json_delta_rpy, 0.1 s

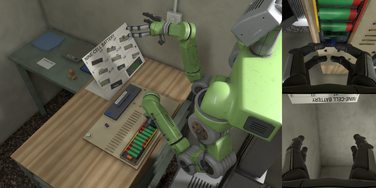R 613 -182 458, 98 0 -18, 0 100 0, 126, tips 18 -74 147, 18 74 147, -18 74 147, -18 -74 147. L 381 1 49, 0 -34 -94, 100 -1 0, 22, tips 18 21 131, 18 -17 131, -18 -12 129, -18 12 129. Base. Camera 51 703 1120, 35 -57 -75, -85 -52 0

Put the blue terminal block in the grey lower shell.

{"left": {"position": {"x": 0.0, "y": 0.0, "z": -0.7}, "grip": 0.05}}
